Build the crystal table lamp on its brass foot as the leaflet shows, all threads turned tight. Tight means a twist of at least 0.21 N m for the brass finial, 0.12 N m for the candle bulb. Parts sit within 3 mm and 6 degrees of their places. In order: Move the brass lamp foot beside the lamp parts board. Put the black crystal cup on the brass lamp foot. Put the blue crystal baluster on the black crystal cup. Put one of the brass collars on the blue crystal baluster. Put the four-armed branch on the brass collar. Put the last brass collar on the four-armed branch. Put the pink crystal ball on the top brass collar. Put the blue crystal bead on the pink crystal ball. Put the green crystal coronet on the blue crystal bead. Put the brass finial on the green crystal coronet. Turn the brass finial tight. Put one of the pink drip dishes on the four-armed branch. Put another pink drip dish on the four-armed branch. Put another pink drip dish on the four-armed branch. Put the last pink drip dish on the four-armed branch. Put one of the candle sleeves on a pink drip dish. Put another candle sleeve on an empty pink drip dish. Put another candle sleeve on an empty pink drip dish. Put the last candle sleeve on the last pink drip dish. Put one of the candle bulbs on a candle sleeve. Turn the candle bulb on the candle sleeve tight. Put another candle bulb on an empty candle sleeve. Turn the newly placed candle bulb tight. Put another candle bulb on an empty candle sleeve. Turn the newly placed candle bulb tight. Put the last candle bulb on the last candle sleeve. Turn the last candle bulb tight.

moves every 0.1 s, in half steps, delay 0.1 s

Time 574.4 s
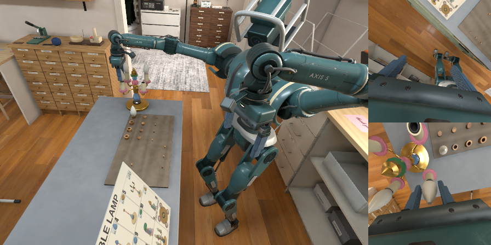C538 R420636518500600500498500400034e487596546 L542593352499600500460499592110e617551353

hold
R500500500500508500500
R500500500500544500500
R500500500500582500500
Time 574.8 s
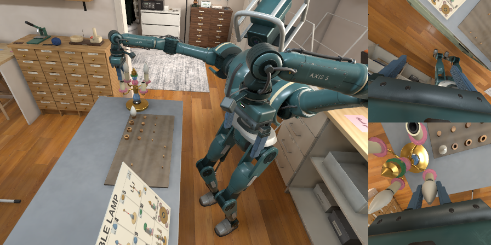C538 R420636518500600500486500401033e487596546 L542593352499600500460499592110e617551353

R500500500500604500500
R500500500500608500500
R500500500500608500500
R500500500500608500500
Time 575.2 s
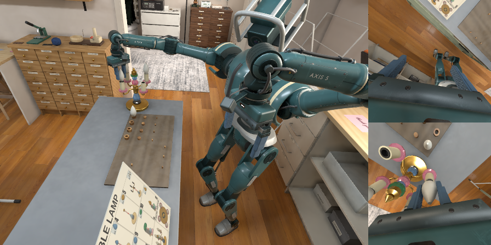C538 R420636518500600500421500438033e487597547 L542593352499600500460499592110e617551353

R500500500499608498500e500494500
R500500500499608498500
R500500500500608500500
R500500500500606497500
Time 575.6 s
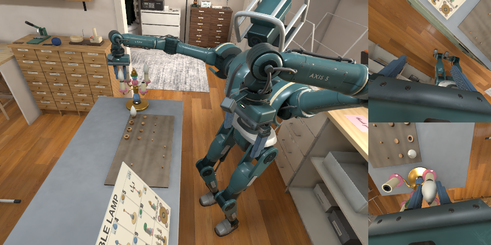C538 R420637518499600500401499511033e487596547 L542593352499600500460499592110e617551353

R500500500499608498500
R499500498499608498500
R499500498499608498500
R499500498499608498500
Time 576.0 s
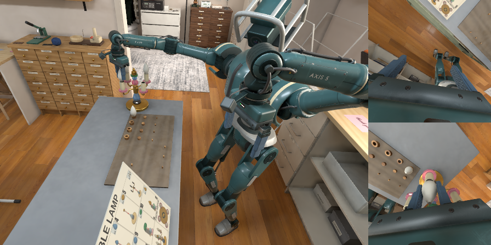C538 R420637518499600501437499578033e487597547 L542593352499600500460499592110e617551353

R499500498499608498500
R499500498499606498500
R497500500497608500500
R497500500497608500500
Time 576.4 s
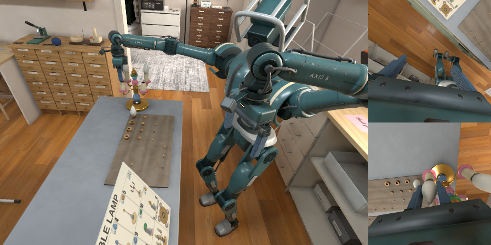C538 R420637518500600501510499599033e487597546 L542593352499600500460499592110e617551353

R497500500497608500500
R497500500497608500500
R498500501498608501500
R498500501498608501500
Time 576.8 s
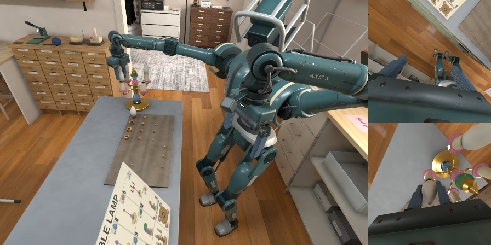C538 R420637518501600501577499564033e487598546 L542593352499600500460499592110e617551353

R498500501498606501500
R498500501498606501500
R498500501500608500500
R498500501500608500500
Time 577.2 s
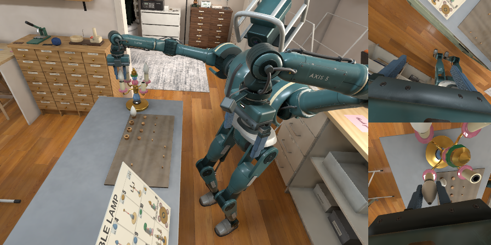C538 R420637517501600500600499491033e487598546 L542593352499600500460499592110e617551353

R498500501500606500500e501496502
R498500501500600500500
R498500501500566500500
hold
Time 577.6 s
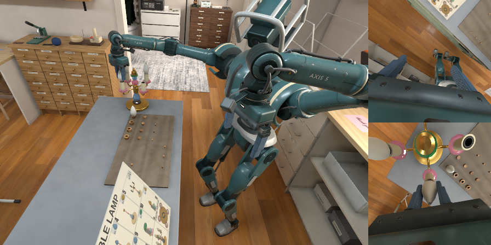C538 R420637518500600500573500432033e487598546 L542593352499600500460499592110e616552353

hold
hold
R500500500500500500510
R500500500500500500509
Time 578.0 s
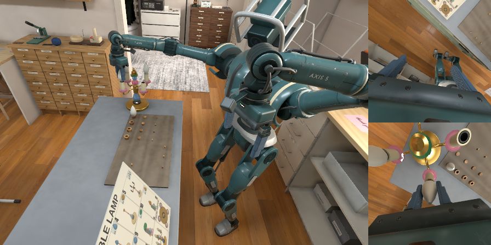C538 R420637518500600500572500431038e487598546 L542593352499600500460499592110e616552353

hold
hold
R500500500501476502500
R500500500501434502500
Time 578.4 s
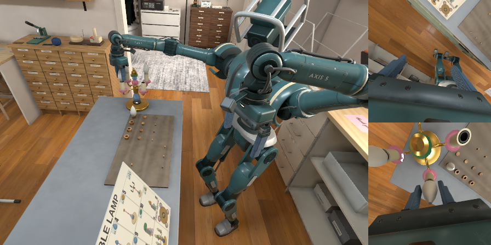C538 R420637518500600500576500435042e487598546 L542593352499600500460499592110e616552353

R500500500500404500500
R500500500500394500500
R500500500500394500500
R500500500500392500500
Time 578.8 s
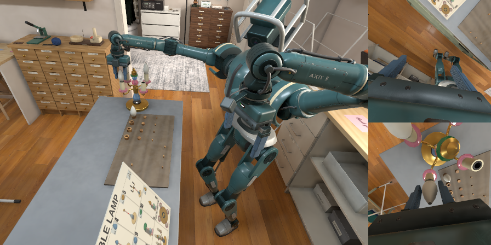C538 R420637518500600500600500502042e487598546 L542593352499600500460499592110e616552353

R500500500500392500500
R500500500498392501500
R500500500498394501500
R500500500501394502500
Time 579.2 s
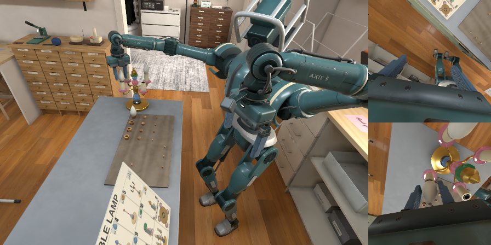C538 R420637518500600500570500572042e487598546 L542593352499600500460499592110e616552353

R500500500501392502500
R500500500500392500500
R500500500500394500500
R500500500498394501500
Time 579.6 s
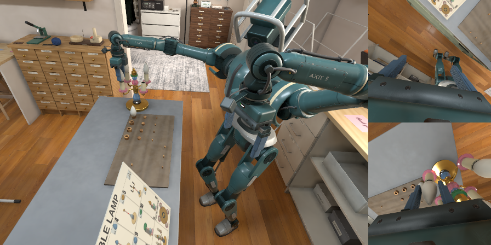C538 R420637518500600500489500599042e487597546 L542593352499600500460499592110e616552353

R500500500498394501500
R500500500500394500500
R500500500501392502500
R500500500501392502500
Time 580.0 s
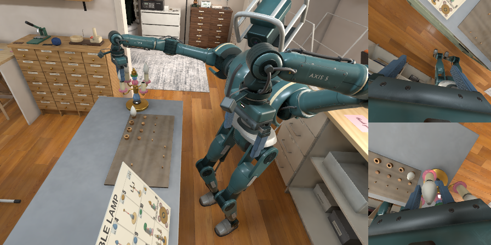C538 R420637517500600500429500571042e487597546 L542593352499600500460499592110e616552353

R500500500500392500500
R500500500500392500500
R500500500500394500500
R500500500500394500500
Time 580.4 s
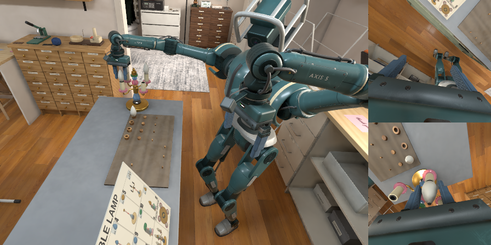C538 R420637518500600500400500501042e487597546 L542593352499600500460499592110e616552353

R500500500500392500500
R500500500500392500500
R500500500500392500500
R500500500500394500500
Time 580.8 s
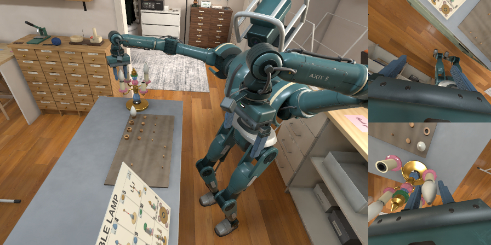C538 R420637518500600500429500430042e487597546 L542593352499600500460499592110e616552353

R500500500500394500500
R500500500500394500500
R500500500500416500500
R500500500500458500500
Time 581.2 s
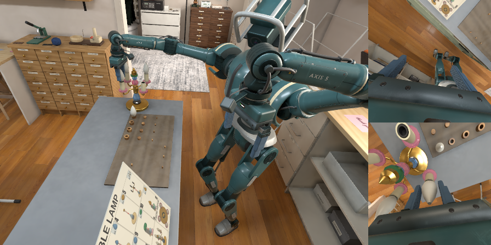C538 R420637518500600500492500400042e487597546 L542593352499600500460499592110e616552353

hold
hold
R500500500500500500460
hold
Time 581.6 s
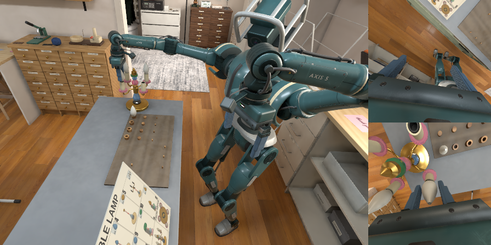C538 R420637518500600500497500400040e487597546 L542593352499600500460499592110e616552353

hold
hold
hold
hold
R500500500500524500500e501494502
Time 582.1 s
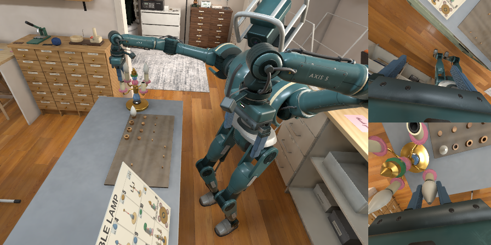C538 R420637518500600500498500400033e487597546 L542593352499600500460499592110e616552353

R500500500500564500500
R500500500500596500500
R500500500500606500500
R500500500500606500500
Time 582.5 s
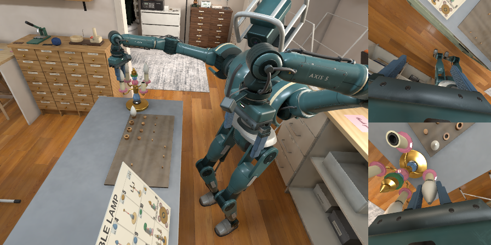C538 R420637518500600500442500419033e487596546 L542593352499600500460499592110e616552353

R500500500500606500500
R500500500500608500500
R500500500500606500500
R500500500500608500500
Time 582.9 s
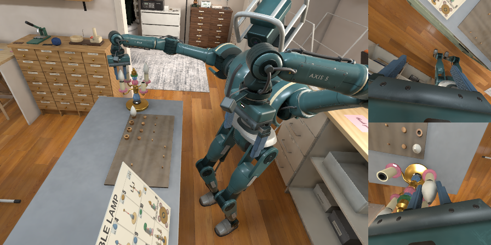C538 R420637518500600500402500483033e487597547 L542593352499600500460499592110e616552353

R500500500499606498500
R499500498499606498500
R499500498500608500500
R499500498499608498500
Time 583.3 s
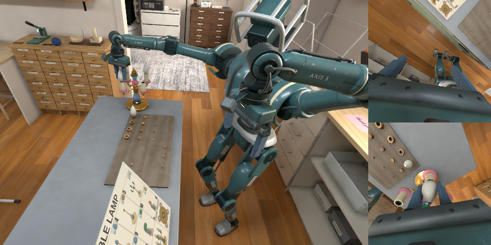C538 R420637518500600500417499556033e487597547 L542593352499600500460499592110e616552353

R500500500499608498500
R500500500499606498500
R499500498499608498500
R499500498499608498500
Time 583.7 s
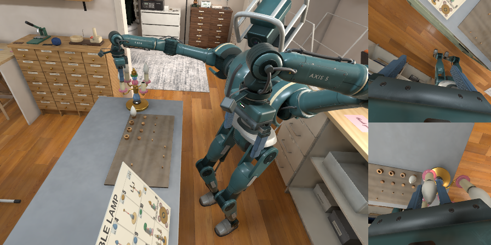C538 R420637518500600501481499598033e487598546 L542593352499600500460499592110e616552353

R499500498497608500500
R497500500497608500500e503494503
R498500501497608500500
R498500501498606501500
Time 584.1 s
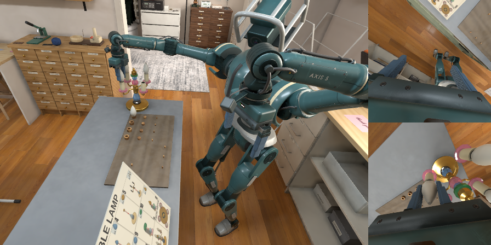C538 R420637518500600501563499577033e487597546 L542593352499600500460499592110e617551353

R498500501498606501500
R498500501498608501500
R498500501500608500500
R498500501500608500500
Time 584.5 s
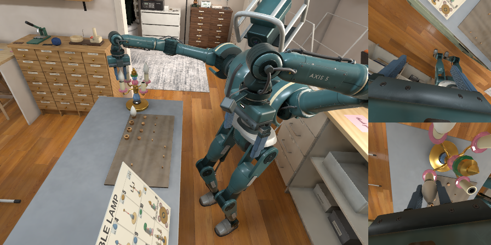C538 R420637518500600500598499521033e487598546 L542593352499600500460499592110e617551353

R498500501500608500500
R498500501500608500500
R498500501500608500500
R500500500500584500500
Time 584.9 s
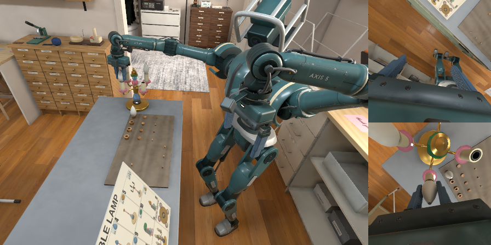C538 R420638518500600500584500446033e487598546 L542593352499600500460499592110e617551353

R500500500500542500500
hold
hold
R500500500500500500510
